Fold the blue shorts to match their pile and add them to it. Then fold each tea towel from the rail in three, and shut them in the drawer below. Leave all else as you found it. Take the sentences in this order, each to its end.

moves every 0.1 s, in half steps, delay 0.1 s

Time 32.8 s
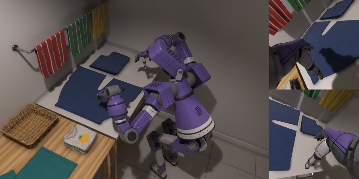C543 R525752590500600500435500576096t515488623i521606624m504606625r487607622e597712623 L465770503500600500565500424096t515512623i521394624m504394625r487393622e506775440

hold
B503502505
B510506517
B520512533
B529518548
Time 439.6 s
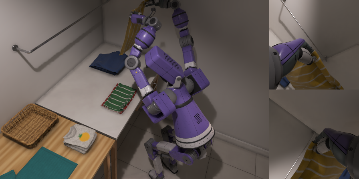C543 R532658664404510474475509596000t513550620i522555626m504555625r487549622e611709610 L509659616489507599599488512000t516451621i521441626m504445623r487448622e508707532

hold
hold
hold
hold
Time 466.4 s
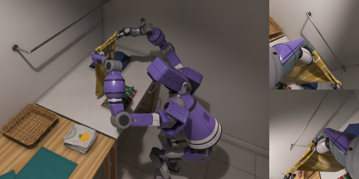C543 R480684579425511435438524575000t513551620i522555626m504555625r487549622e578729612 L457683529503511599597476499000t516450620i521441626m504445623r487448622e493726431

hold
hold
R500500500
hold
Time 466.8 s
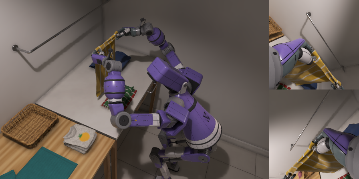C543 R480684579425511435438524575000t513551620i522555626m504555625r487549622e578729612 L457683529503510599597476499000t516450620i521441626m504445623r487448622e493727430

hold
hold
hold
hold
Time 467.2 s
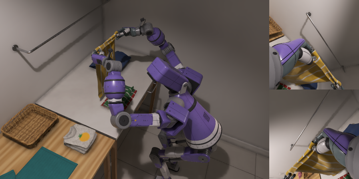C543 R479684579425511435438524575000t513551620i522555626m504555625r487549622e578729612 L457683529503510599597476499000t516450620i521441626m504445623r487448622e493727430

hold
hold
hold
hold
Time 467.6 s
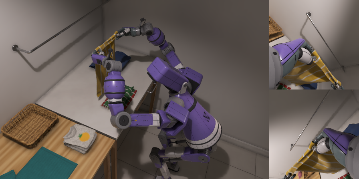C543 R479684579425511435438524575000t513551620i522555626m504555625r487549622e578729612 L456683529503510599597476499000t516450620i521441626m504445623r487448622e493727430

hold
hold
hold
R502500498 L502500498 B501500500
R505500497 L505500497 B502500500
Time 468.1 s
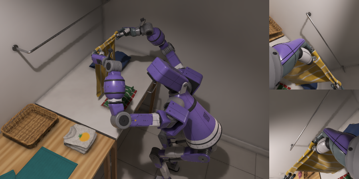C543 R479684579425511435438524575000t513551620i522555626m504555625r487549622e578729612 L457683529503510599597476499000t516450620i521441626m504445623r487448622e493727430

R507500497 L505500497 B504499500
R509500495 L509500495 B505499500
R511500494 L511500494498502500500 B507499500
R513500492 L514498490 B508499500
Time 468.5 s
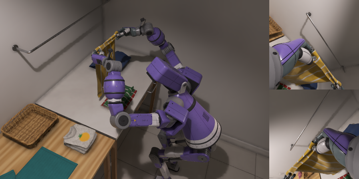C543 R480684579425511435438524575000t513551620i522555626m504555625r487549622e578729613 L457683529503510599597476499000t516450620i521441626m504445623r487448622e492727430

R514500490 L514500490 B509499500
R518500491 L518500491 B510499500
R520498487500498500500 L520500489 B511499500
R520500487 L520500487 B512499500
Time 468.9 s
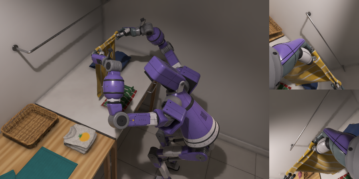C543 R480684579425510435438524575000t513551620i522555626m504555625r487549622e576729616 L457683529504511599597476499000t516450620i521441626m504445623r487448622e489727430

R523500485e517496505 L522500487 B513498500
R525500486 L525498486 B514498500
R526500486 L525500486e512494478 B515498500
R527500484 L527500484e512496476 B516498500
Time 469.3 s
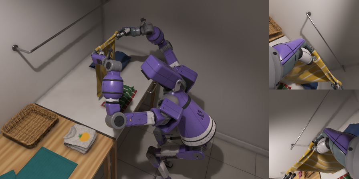C543 R480684579425511434438524575000t513551620i522555626m504555625r487549622e575729619 L457683529504511599597476499000t516450620i521441626m504445623r487448622e486727430

R527500480 L527500480 B516498500
R527500482 L527500482 B516498500
R529500482 L531500483 B517498500
R529500482 L531500483 B517498500
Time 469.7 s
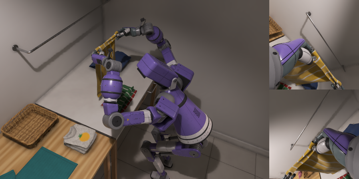C543 R480684579425510434438524575000t513551620i522555626m504555625r487549622e571728625 L457683529504511599597476499000t516450620i521441626m504445623r487448622e481727429

R527502482 L527500484 B517498500
R529500482 L527500482 B517498500
R531498483 L531498481 B517498500
R529500484 L527500484 B517498500
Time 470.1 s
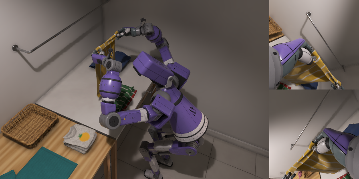C543 R480684579425510434438524575000t513551620i522555626m504555625r487549622e567728629 L457683529504511599597476499000t516450620i521441626m504445623r487448622e477727430

R529500482 L527500482 B516498500
R527498482 L527500482 B516498500
R527498482 L527500484 B515498500
R525500486e516492500 L525500486 B515498500
